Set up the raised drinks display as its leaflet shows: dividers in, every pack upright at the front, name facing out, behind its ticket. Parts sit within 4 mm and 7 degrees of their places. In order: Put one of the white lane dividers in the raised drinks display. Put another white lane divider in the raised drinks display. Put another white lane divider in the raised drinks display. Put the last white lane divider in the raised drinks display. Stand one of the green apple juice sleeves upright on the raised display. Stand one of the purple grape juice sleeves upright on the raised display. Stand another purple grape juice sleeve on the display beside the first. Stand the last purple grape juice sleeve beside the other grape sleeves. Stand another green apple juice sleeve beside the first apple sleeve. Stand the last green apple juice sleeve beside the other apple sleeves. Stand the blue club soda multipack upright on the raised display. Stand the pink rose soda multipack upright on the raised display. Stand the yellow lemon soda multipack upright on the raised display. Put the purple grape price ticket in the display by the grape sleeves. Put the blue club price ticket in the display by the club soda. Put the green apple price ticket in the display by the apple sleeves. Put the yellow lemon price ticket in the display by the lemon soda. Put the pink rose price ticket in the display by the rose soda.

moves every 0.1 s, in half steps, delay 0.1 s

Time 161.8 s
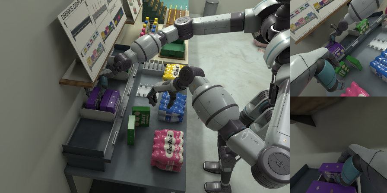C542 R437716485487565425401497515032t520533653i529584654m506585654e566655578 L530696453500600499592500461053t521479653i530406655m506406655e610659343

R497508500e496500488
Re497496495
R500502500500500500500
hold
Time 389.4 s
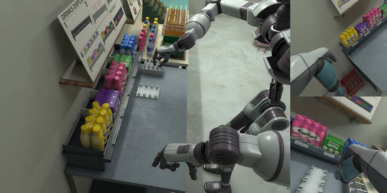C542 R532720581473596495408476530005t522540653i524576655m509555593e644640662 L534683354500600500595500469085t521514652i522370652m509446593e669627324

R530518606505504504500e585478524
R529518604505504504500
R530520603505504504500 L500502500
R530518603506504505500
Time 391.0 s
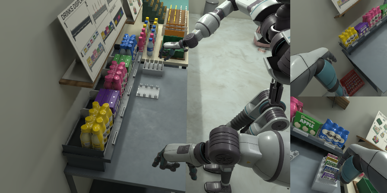C542 R545736625467594505412467533005t522539653i524576655m509555593e670636668 L534683354500600500595500469085t521514652i522370652m509446593e669627324

hold
hold
hold
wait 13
R499512498e490500500
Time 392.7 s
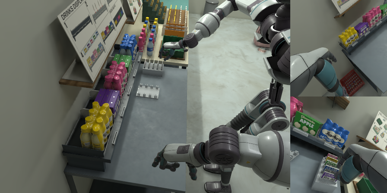C542 R545736625467594505412467533005t522539653i524576655m509555593e670636668 L534683354500600500595500469085t521514652i522370652m509446593e669627324

R500526497
R500532497
R500532500
R499530498
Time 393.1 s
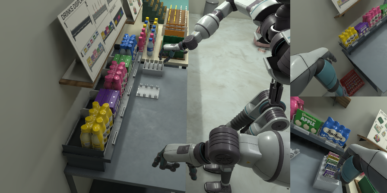C542 R545741625467594505412467533005t522539653i524576655m509555593e667638667 L534683354500600500595500469085t521514652i522370652m509446593e669627324

R502524499
R500514500
hold
hold
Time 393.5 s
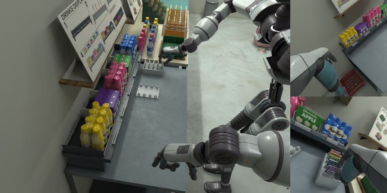C542 R545745625467594505412467533005t522539653i524576655m509555593e666640667 L534683354500600500595500469085t521514652i522370652m509446593e669627324

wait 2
Rt500503500i500497500
Rt499505500i500496500
Ri500496500
Rt500504500i501495500
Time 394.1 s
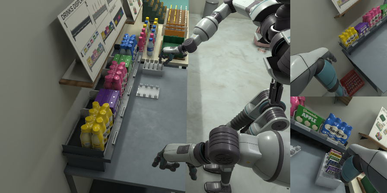C542 R545745625467594505411467533000t521543653i524573655m509555593e666640667 L534683354500600500595500469085t521514652i522370652m509446593e669627324

Rt500504500i500495500
hold
Rt500504500i500495500
Rt500501499i500498499
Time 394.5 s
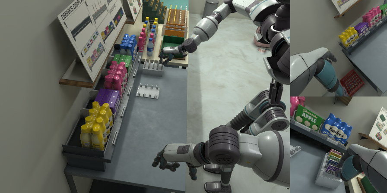C542 R545745625467594505411467533000t521546653i524569655m509555593e666640667 L534683354500600500595500469085t521514652i522370652m509446593e669627324

Rt501505498i501494497m500500498
Rt501509497i502490496m500499496
R500500500t502511497
Rt501510497m500500496
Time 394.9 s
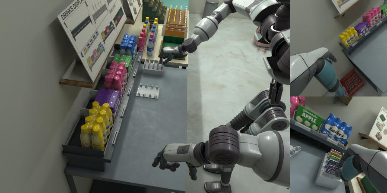C542 R545745625467594505411467533000t521547653i525566654m509554590e666640667 L534683354500600500595500469085t521514652i522370652m509446593e669627324

Rt501510497i501491497m500500496
Rm500500496
Rm500500496
hold
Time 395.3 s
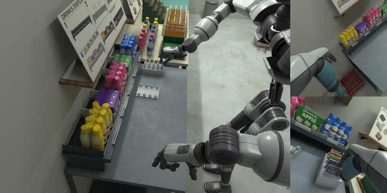C542 R545745624467594505411467533000t521548653i525566655m509554585e666640667 L534683354500600500595500469085t521514652i522370652m509446593e669627324

Rm500500496
hold
Rm500500496
hold
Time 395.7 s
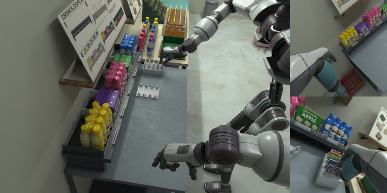C542 R545745624467594505411467533000t521548653i525566655m509554581e666640667 L534683354500600500595500469085t521514652i522370652m509446593e669627324

hold
Rm500502499
R500498500
R500482500
R500460500
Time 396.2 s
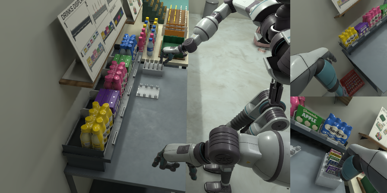C542 R545744624467594505411467533000t521548653i525566655m509556579e666639667 L534683354500600500595500469085t521514652i522370652m509446593e669627324

R499438498
R495426489
R481432459
R471448427497500500500e461500496
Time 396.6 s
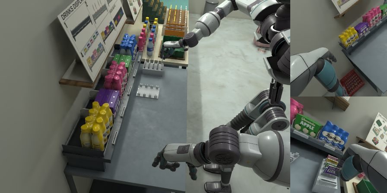C542 R543730621467594505412467533000t521548653i525566654m509556579e669635668 L534683354500600500595500469085t521514652i522370652m509446593e669627324

R462464407e437512493
R459470402498500501500e426520488
R461480398497500500500e418526484
R459476399e415524479
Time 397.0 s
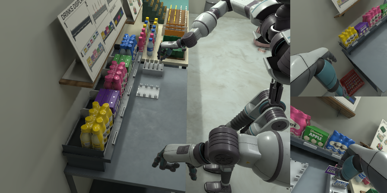C542 R535723600466594502412467534000t521548653i525566654m509556579e654639665 L533683354500600500595500469085t521514652i522370652m509446593e669627324

R462480400e407526472
R459480399498498501500e409526468
R459484399e409528464
R459484399498500501500e407526458
